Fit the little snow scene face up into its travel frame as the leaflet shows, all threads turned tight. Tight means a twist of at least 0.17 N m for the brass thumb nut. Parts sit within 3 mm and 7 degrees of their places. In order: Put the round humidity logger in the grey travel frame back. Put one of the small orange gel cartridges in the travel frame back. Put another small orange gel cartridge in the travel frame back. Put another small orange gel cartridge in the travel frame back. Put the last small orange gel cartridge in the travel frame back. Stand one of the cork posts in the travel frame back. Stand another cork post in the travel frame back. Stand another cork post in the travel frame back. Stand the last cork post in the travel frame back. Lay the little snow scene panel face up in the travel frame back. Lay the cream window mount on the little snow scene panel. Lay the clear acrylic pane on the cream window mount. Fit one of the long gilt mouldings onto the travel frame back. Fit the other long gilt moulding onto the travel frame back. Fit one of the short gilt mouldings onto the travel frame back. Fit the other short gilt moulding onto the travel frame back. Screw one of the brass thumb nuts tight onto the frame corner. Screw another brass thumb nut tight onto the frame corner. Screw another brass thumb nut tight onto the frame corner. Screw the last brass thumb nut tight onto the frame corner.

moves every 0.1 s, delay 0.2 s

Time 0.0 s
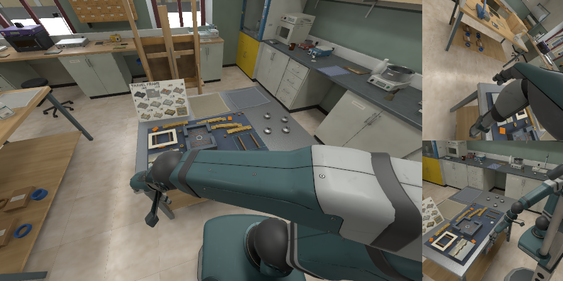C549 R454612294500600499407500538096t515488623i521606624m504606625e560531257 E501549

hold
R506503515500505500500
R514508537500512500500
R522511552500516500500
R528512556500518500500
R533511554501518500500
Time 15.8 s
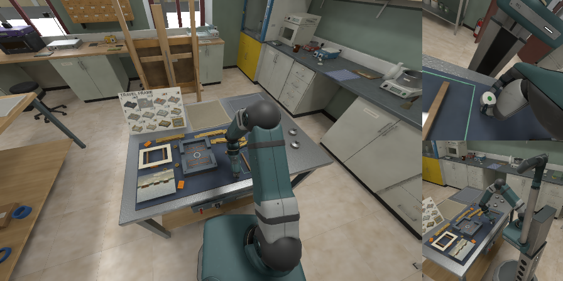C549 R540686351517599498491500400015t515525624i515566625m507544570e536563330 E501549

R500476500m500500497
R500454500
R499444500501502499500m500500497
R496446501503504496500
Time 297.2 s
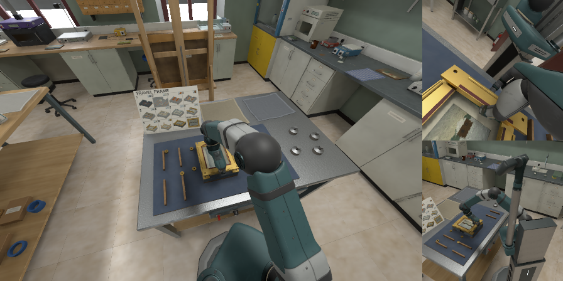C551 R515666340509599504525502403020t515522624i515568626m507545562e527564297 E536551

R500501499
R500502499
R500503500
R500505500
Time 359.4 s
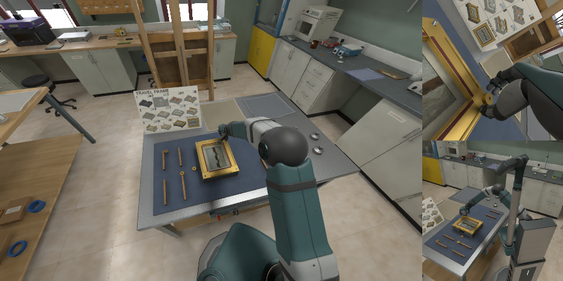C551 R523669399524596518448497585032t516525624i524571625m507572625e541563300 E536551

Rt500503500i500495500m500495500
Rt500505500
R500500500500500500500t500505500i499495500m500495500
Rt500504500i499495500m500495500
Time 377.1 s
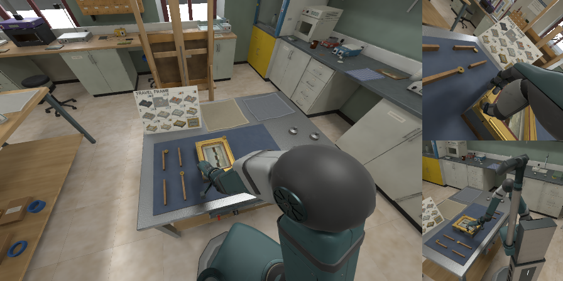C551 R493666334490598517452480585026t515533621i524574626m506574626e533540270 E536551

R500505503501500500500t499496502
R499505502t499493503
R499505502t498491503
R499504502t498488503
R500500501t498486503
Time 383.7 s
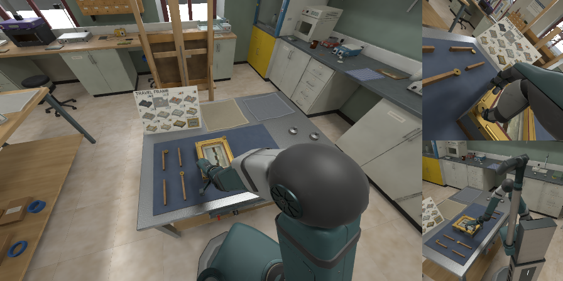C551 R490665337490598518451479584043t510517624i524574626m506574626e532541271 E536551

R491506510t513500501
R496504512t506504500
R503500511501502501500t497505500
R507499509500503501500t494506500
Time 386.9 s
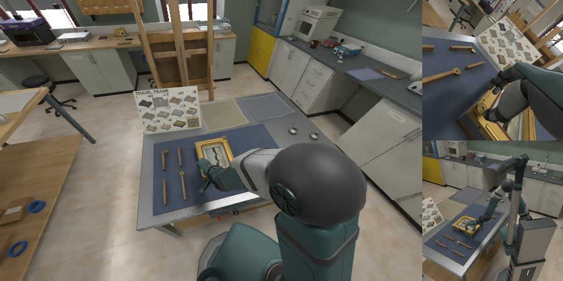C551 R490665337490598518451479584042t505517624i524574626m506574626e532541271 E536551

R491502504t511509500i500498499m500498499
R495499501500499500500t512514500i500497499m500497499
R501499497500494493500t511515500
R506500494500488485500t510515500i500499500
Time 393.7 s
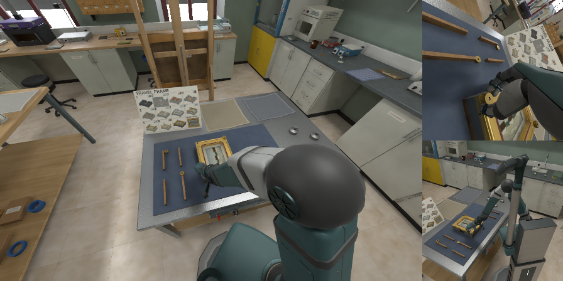C551 R493669334515598516427500568024t515527624i524565626m506566625e532541270 E536551

Rt500499500i500493499m500495500
Ri499499499m500495500
Rt500503499i499496499m501500500
Rt501514497i498492498m500497498
Rt502523493i498487496m499492496
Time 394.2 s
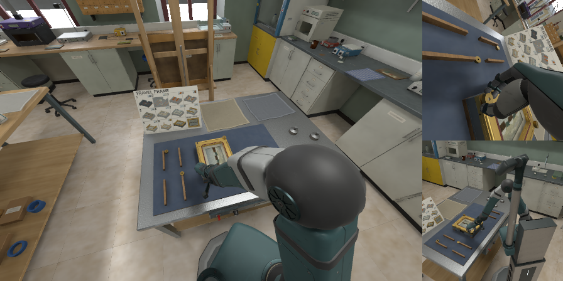C551 R493669334515598516427500568020t515526624i524561626m506562626e532541270 E536551

R500500500499501500500t502521494
R501500501497506503500
R501499502495511506500
R502499502493514508500
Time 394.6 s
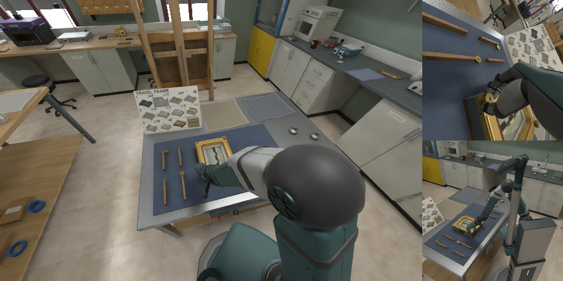C551 R493669334513598512431500572017t514529624i525560626m505561625e532541270 E536551

R502499502493516509500
R502499502493517510500t505521493i497488495m500491496
R503499502494517510500t507524492i496487495m500490496
R503500502495515509500t508526491i496486495m500489495
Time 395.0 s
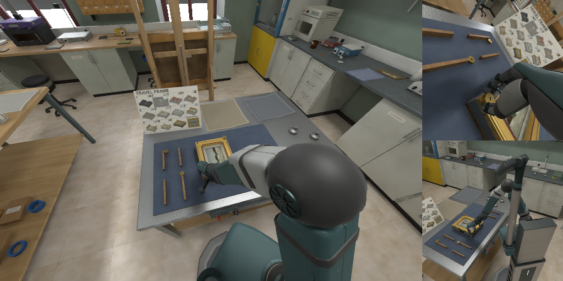C551 R493669334501600500450500587016t511529624i525559626m506561625e532541271 E536551

R503500501496513508500t509527490i496485495m500488495
R502499501498508505500i497485494
R501500500499503502500
R501500500
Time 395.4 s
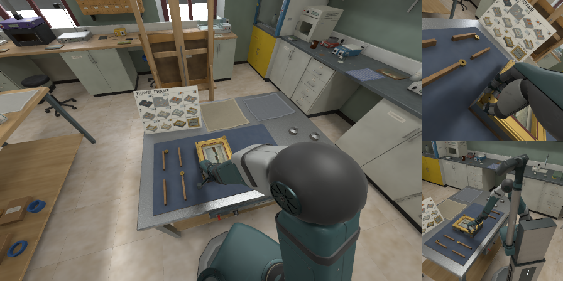C551 R493669334491600497464500593016t511529624i524559626m506561625e533541271 E536551

Rt508521493i497489496m499491496
Rt503507499i499496499m500497499
Rt500499500i500501500m500501500
Rt500497500i500503500m500503500
Rt500495500i500505500m500505500
Rt502491500i499513499m500510500
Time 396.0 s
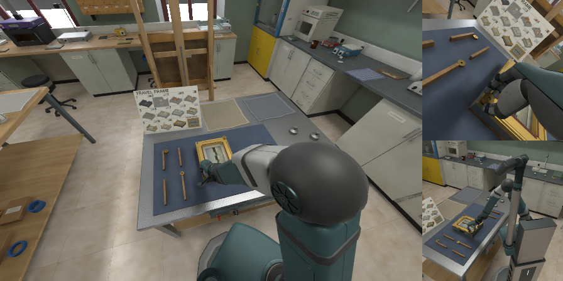C551 R494669334491600496464500593021t511527624i525562626m506564625e533541271 E536551

Rt503495500i499511499m500507500
Rt503498500i499506499
Rt502501500i500501500
Rt502501500
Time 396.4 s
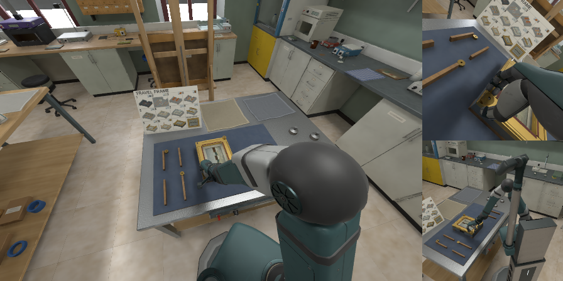C551 R494669334491600496464500593035t515522624i524571625m506571625e533541271 E536551

Rt501501500
hold
Ri500500501
R500500500501498499500
R499500499504490494500
R498500499508481489500
R497499498511476486500i500500499
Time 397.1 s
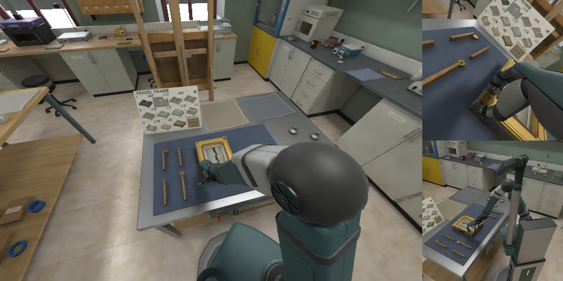C551 R494669334495600498459499591034t515522624i524571626m506571625e533541271 E536551

R497500497511475486500
R498500497511475486500
R498501497511477487500
R498500498507486492500
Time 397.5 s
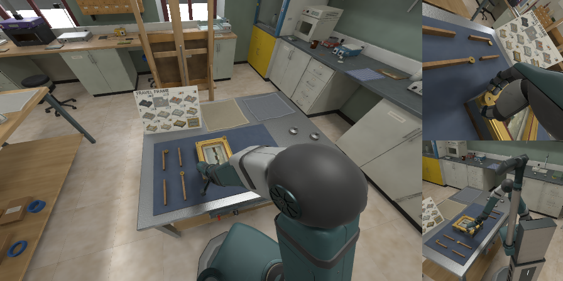C551 R493669334511598513432498573034t515522624i524571625m506571625e532541270 E536551

R499500499502495497500t500505500i500496500m500496500
hold
Ri500496500m500496500
Rt500504500i500496500m500496500
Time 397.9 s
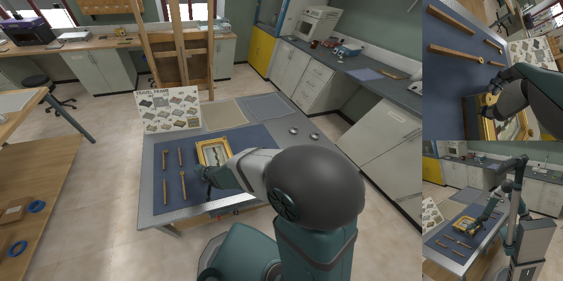C551 R493669333518595524420500560030t515524624i524569625m506569625e531541270 E536551

Rt500504500i500496500m500496500
Rt500499500i500495500m500496500
Ri500495500m500496500
Ri500495500m500496500
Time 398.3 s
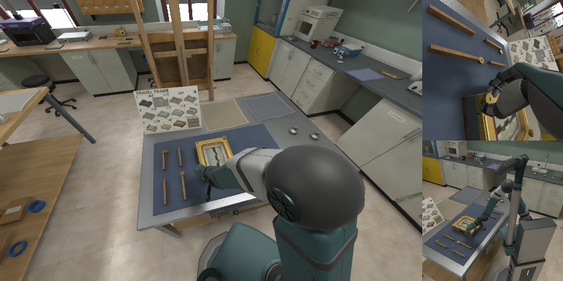C551 R493669333518595524420500560022t515527625i524564625m506564625e531541270 E536551

Ri499500500m500499500
Rt501511498i499496499m500497499
Rt502521494i498491496m500493496
Rt503528490i498487495m500488494
R500500500500501501500t503526491
R501499501496507504500t503526491i498487495m499488495
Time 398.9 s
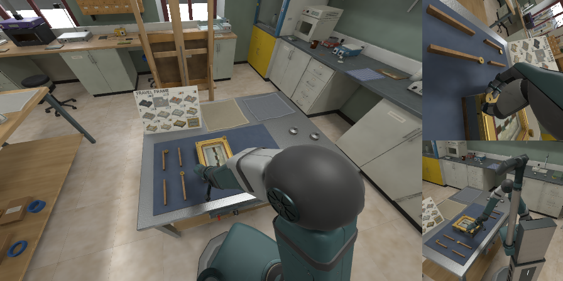C551 R493669333518596524420500560017t515529624i524561625m506561624e531541270 E536551

R501499502492514507500
R501499503490519510500
R502499503490521511500
R503499503490522512500
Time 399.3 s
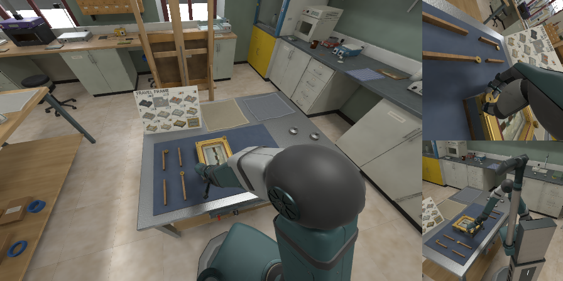C551 R493669334510599509435499576016t512529624i524559625m506561624e532541270 E536551

R503499502492522513500
R504499502494520512500t509526491i497489496
R504500501495517511500
R503500501497511507500
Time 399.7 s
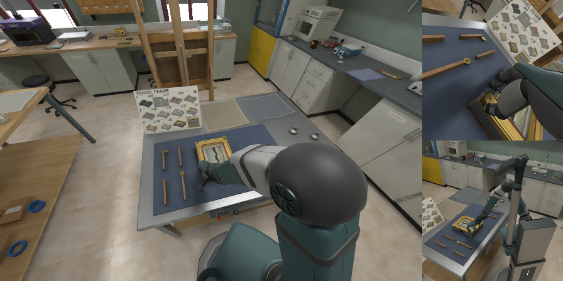C551 R493669334493600497461500592016t509530624i524559625m506561624e533541271 E536551

Rt512526491
hold
Rt510520494i498491497m500491496
Rt503507499i499497499m500497499
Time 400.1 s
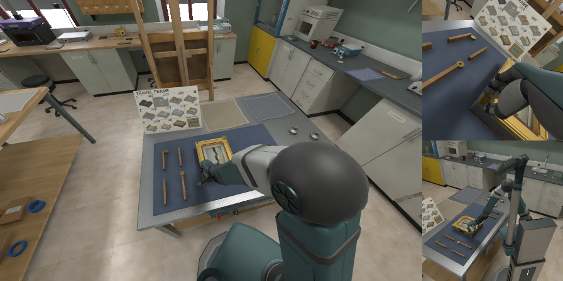C551 R493669334489599496467500594017t510529624i524560625m506562625e533541271 E536551

Rt499499500i500501500m500501500
Rt500497500i500503500m500503500
Rt500495500i500505500m500505500
Rt503493500i500510500m500509500
Rt504495500m500507500
Rt504498500
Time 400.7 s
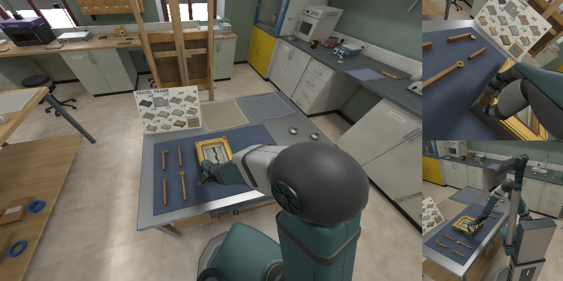C551 R494669334489599496467500594025t509525624i524564625m506566625e533541271 E536551

Rt503500500
hold
hold
Ri499500500
Rm500500501
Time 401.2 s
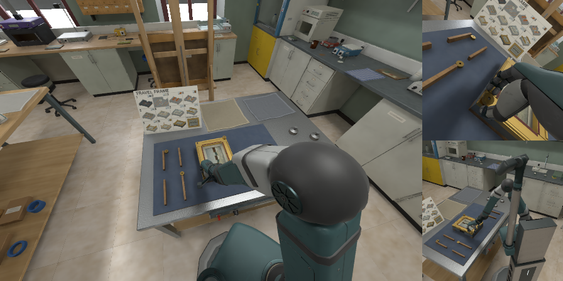C551 R494669334489599496467500594034t514522624i524571625m506572625e533541271 E536551

R500500500500499499500
R499500499504491495500
R498500498508482490500i500501501
R497500498510478487500
R497500498510478487500
R498500498511478487500i500499500
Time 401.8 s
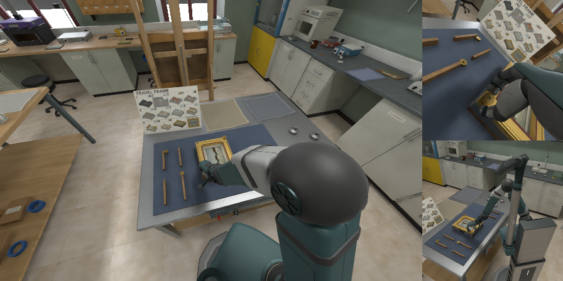C551 R493669334501600505447496585035t514522624i523572626m506572626e533541271 E536551

R498500497511478487500
R498500497511478487500
R498501497510480487500
R499501498506487492500
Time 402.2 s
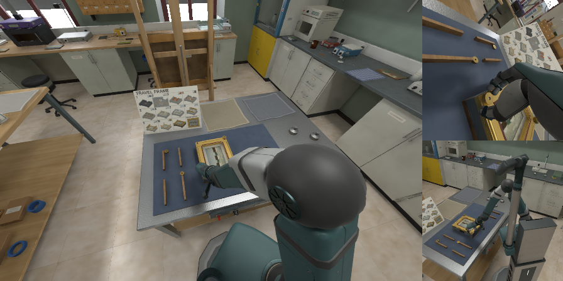C551 R493669334516596524422497562035t514522624i523571626m506572626e531541270 E536551

Rt501504501i500493500m500494500
hold
Rt501504500i500493499m500494499
Rt500506500i500493500m500494500
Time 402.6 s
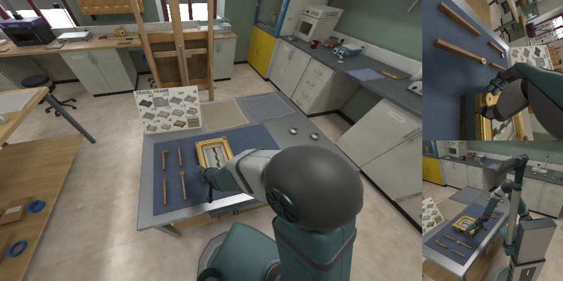C551 R493669333520593531415500553029t515524624i523568626m506568626e531541270 E536551

Ri500494500m500495500
Rt500500499i500499500m500495500
Rt500502499i500496499m500499499
Rt501513497i499492498m500495498
